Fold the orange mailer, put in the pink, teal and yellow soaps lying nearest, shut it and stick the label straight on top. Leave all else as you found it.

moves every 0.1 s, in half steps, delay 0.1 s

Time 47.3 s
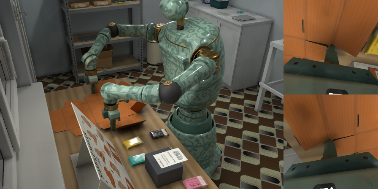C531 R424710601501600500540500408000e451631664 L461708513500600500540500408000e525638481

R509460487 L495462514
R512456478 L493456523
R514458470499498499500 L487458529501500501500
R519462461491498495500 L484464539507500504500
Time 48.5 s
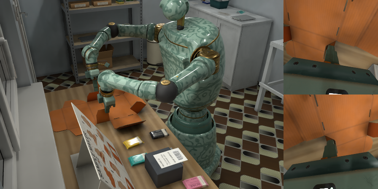C531 R434696580512596474539471412000e451631662 L451695534489596527539529413000e522640484

R516516464483500492500 L484518536516500509500
R515522468484500494500 L486524533516500509500
R514526472486500495500 L489528530513500506500
R510528480491500498500 L491528525507500504500
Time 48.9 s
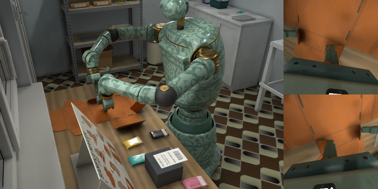C531 R437700573517592464537460416000e451636661 L448699541484592536537540416000e521645486

R506526484 L492526517
R505524488 L496522510
R504514496501500501500 L500512503499500499500
R498472511512500505500 L507472490488500495500
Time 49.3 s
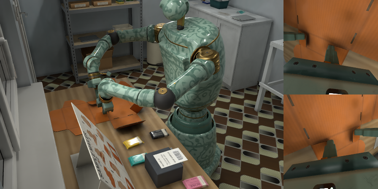C531 R438706570517591462537458417000e451641659 L447705544484591538537541417000e520650488

R490430529523500510510 L514430472477500490510
R487416542530500514509 L520414456468500488500
R481424548533500514530 L524422449467500483529
R471454538536498508500 L519452458472502477500
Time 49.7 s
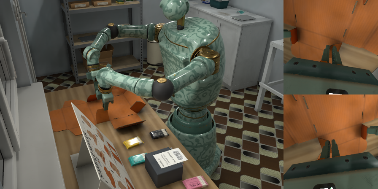C531 R435693577509597478539476411008e450630658 L450691537490597521539524411025e518638488

R463484523537498504536 L514480472479502473523
R465506506530498500500 L510500482486502468500
R476518497520498496500 L510508492493502466500
R490540499510500498500 L510524501497500479500
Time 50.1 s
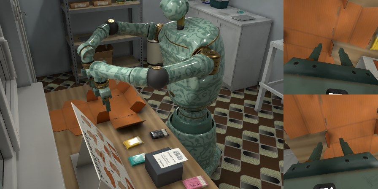C531 R428690580508600500541497409056e451621648 L453688531511599508541503409055e513628494

R500556503 L510540504
R504540501501500501500 L507530501
L503510500500500500500
R501500501
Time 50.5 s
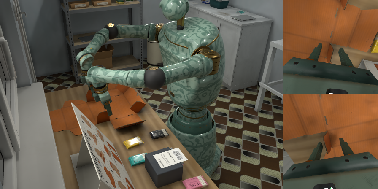C531 R427699580508600504541500409056e451626643 L454694532517598508541500409055e510631497

hold
hold
hold
L503498500
R501496501
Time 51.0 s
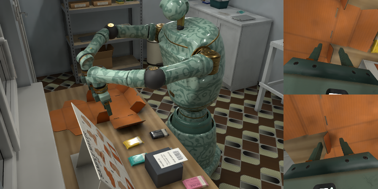C531 R427699581508600504541500409056e451626644 L454694532518598508541500409055e510631497

hold
hold
hold
R497500503500502500460
R492500506500502500460
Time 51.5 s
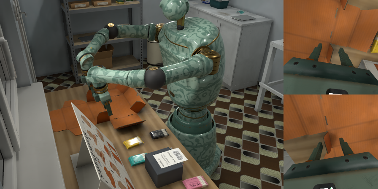C531 R427698581508600504541500409056e451626644 L454694532517598508541500409055e510631497

R492500506500502500460
R496500504499502501484
R504496504495502514500
R510492507490500526500
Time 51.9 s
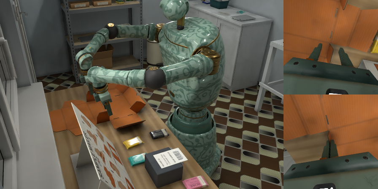C531 R426698582507600503539500408002e450625646 L454694532517598508541500409055e510631497

R513492506487500529500
R515492508487500529500
R516492506489500530500
R516494506488500532500
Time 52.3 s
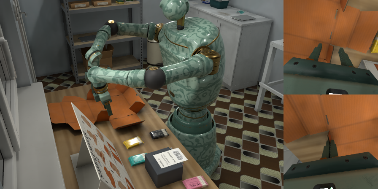C531 R428697583488599495539500408002e450624654 L454694532517598508541500409055e510631497

R516496506488500532500
R517498508486500530500
R517500508487500529500
R516502509489500530500
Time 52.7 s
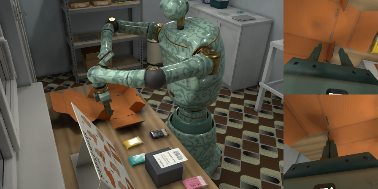C531 R432696584462591484539500408002e451622663 L454694532517598508541500409055e510631497

R516504509489500530500
R515506508489500528500 L500500500500500500473
R512506505494500516500 L499498501500502500500
L499498501500502500460
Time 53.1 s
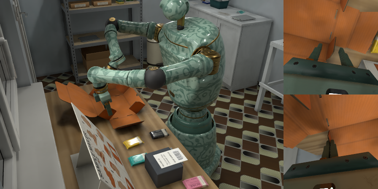C531 R435695585443579475539499408002e451623664 L454694532518598508541500409034e510631497

R501506501 L499498501500502500472
R501506501501500499534
R499502504 L499500499
R499494501501502499517
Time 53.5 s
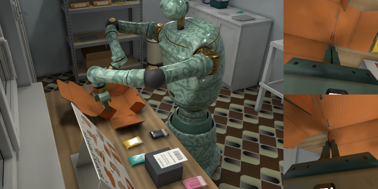C531 R435696586444579475539499408035e451624664 L454694532518598508539500408002e510630498

R506482503500504494500 L501500501497500506500
R512472505498510490500 L504502501496500510500e510508482
R519462509495516482500 L506502503495500514500
R526460510494522473505 L507504504492500517500
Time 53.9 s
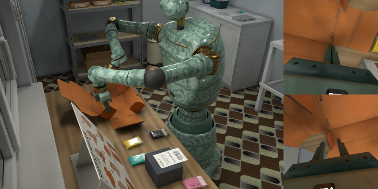C531 R436693586446581477536497407040e452622665 L454694532515599506539500408002e511631496

R529464510494524473500 L510504504492500517500
R528472511496526475505 L509504502494500516500
R525482511496528478500 L507504504494500513500
R523488510496528478506 L507504504494500513500
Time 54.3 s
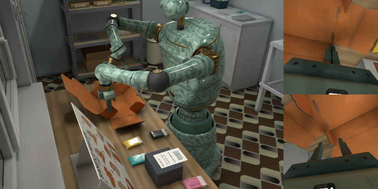C531 R442685589458589482517488402050e453619668 L456694533503600501540500408002e514631492

R520490510495530479500 L507504504495502514500
R520490510496532480507 L507504504495502514500
R522492512496532480500 L509504502494500513500
R523494510495532482505 L509504505494500513500
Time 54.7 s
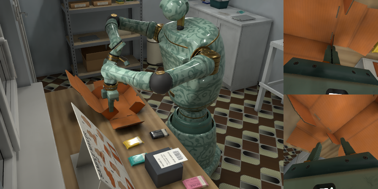C531 R447683591468594487492484402063e453619669 L457695533493600497539500408002e517631489

R523496510496534483500 L509504505495500512500
R525496511496534483504 L510504504495502512500
R525498511498532485500 L509504502494502513500
R526500513498530485503 L507504504494500513500
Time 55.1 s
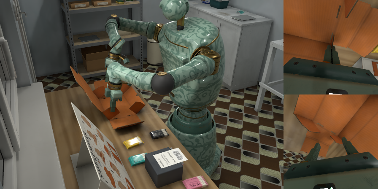C531 R452682594479597491462483409072e453621670 L459695534482598492539500408002e519631486

R532502515501530484500 L507504504494500513500
R538504518502532483503 L507504504494500513500
R539506519503532481500 L509504502494500513500
R539510519505532483500 L510504504494502513500
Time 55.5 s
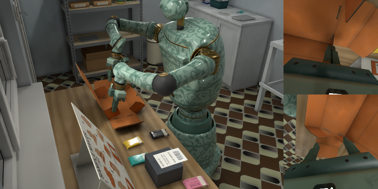C531 R459683597489599495440489421078e453623671 L460696535472595488540500408002e520631485

R538510518505532486500 L507504504494502513500
R535512515504534487500 L507504504494500513500
R525514511502534489500 L507504504494500513500
R513514506501534493503 L507504504494500513500
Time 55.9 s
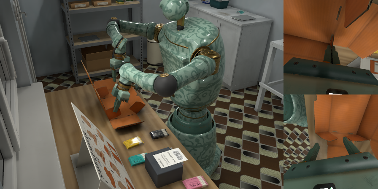C531 R467685601498600499421498439078e453627672 L462697535463591484539500408002e521632484

R494516497501534496500 L507504501494500513500
R480518493501534499500 L507502501495500512500
R483512492500520500500 L504502501496500507500
R494504497
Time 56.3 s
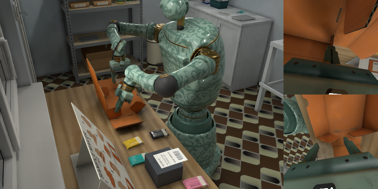C531 R466689600500600500409500458081e452629672 L463697536455587481540500408002e521632484

R500500500
R500500500500500500500
hold
hold
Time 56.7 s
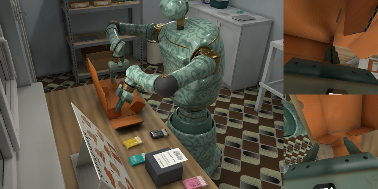C531 R465689600500600500408500461081e452630671 L463697536454587481540500408002e521632484

hold
R490504491500502500500
R477510484501504501500
R469506483
R465502485499500501500
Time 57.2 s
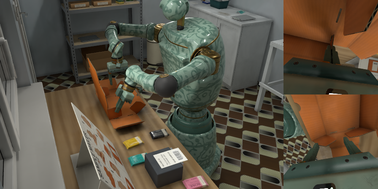C531 R462690598501600501407501462081e452630670 L463697536454587481540500408002e521632484

R464506484
R464508486
R465512488
R468516488
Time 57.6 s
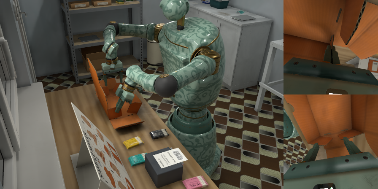C531 R454690594501600501407501462081e451630666 L463697536454587481540500408002e521632484

R478518491
R488518495
R496516499
hold
